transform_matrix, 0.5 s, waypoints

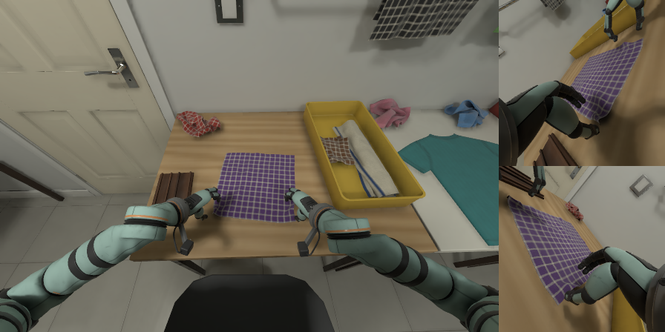R 358 -128 47, 19 8 -98, 92 33 21, 45, tips 12 11 105, 18 69 105, 3 68 105. L 359 112 49, 15 -14 -98, -83 52 -20, 45, tips 13 -11 104, 18 -68 105, 3 -69 105. Base. Head 0 46. Camera 141 0 550, 59 0 -81, 0 -100 0
right matrix: -0.336 0.922 0.192 0.358 0.942 0.326 0.081 -0.128 0.013 0.208 -0.978 0.047; gripper: 0.045; thumb: 0.012 0.011 0.105; index: 0.018 0.069 0.105; middle: 0.003 0.068 0.105
left matrix: -0.540 -0.828 0.151 0.359 -0.841 0.522 -0.142 0.112 0.039 -0.204 -0.978 0.049; gripper: 0.045; thumb: 0.013 -0.011 0.104; index: 0.018 -0.068 0.105; middle: 0.003 -0.069 0.105
base: 0.000 0.000 0.000
head: -0.001 0.799

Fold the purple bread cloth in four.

right matrix: -0.167 0.982 0.092 0.352 0.986 0.167 0.015 -0.124 -0.001 0.093 -0.996 0.035; thumb: 0.012 0.010 0.105; index: 0.018 0.068 0.105; middle: 0.003 0.067 0.105
left matrix: -0.354 -0.932 0.081 0.363 -0.935 0.352 -0.039 0.100 0.008 -0.090 -0.996 0.036; gripper: 0.046; index: 0.018 -0.067 0.105; middle: 0.003 -0.068 0.105
